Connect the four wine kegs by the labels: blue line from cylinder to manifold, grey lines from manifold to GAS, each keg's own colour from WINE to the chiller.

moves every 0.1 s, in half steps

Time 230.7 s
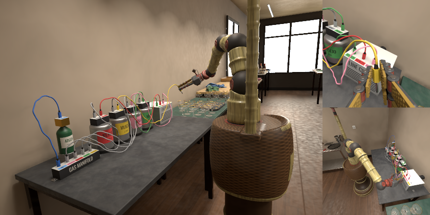C512 R534556699410539520509473596016e598478592

R414480549486538552500
R414494549487538550500
R414506549487536548500
R418518546488532543500
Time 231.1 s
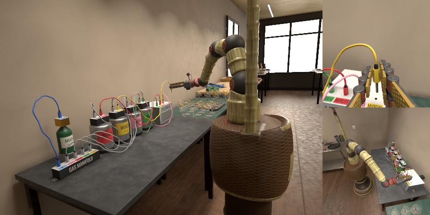C512 R516555710409510541540492591016e589488595

R437544533493522527500
R460564521498510512500
R482562509
R496550501
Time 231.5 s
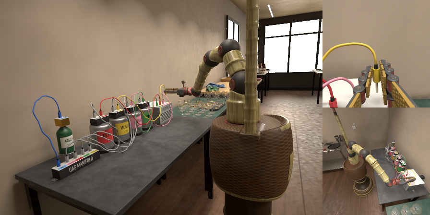C512 R506566716413500549549500587016e582501600

R501532496
R501522494
R501508496
hold
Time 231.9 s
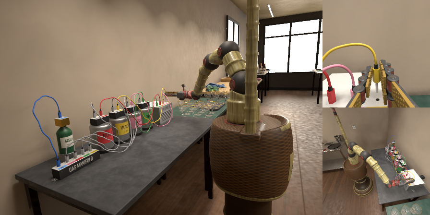C512 R506572716413500549549500587016e582505601

hold
R503510496
R505522497
R505524497
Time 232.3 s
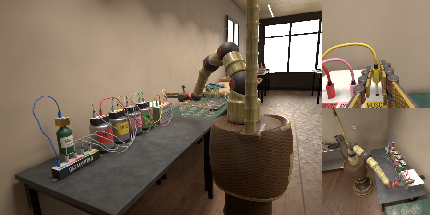C512 R506576716413500549549500587016e582507602

R502516498
R501516496
R501518496
R501520496
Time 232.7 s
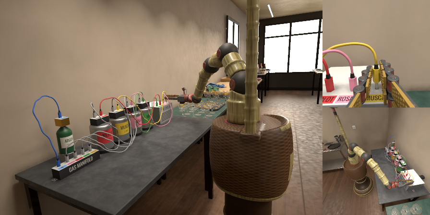C512 R506579716413499549549500587016e582511603

R501524496
R501536496496502497500
R501538496495502495500
R501550494493502493500
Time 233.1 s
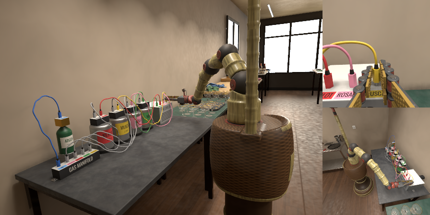C512 R506582716413499549549499587016e582513604

R501562492491500492500
R501564492489500492500
R501562492
R501566492488502490500
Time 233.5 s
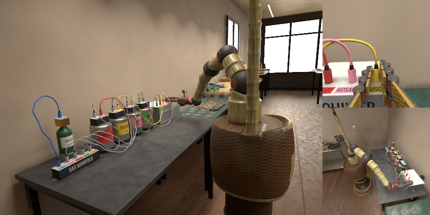C512 R506584716413499549549499587016e581517605

R501562492
R501542494491502494500
R501520494494502497500
R501508496496500497500
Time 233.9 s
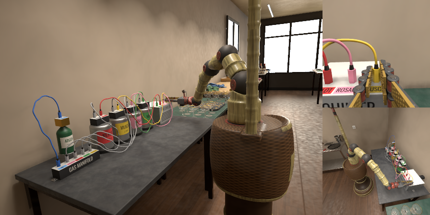C512 R506584716413499549549499587016e581516605

R501498496498500500510
R503496496498500500508
hold
Re501516494
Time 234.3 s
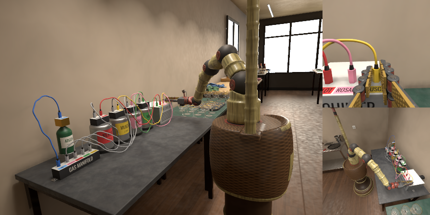C512 R506584716413500549549499587017e582514604

hold
hold
hold
hold
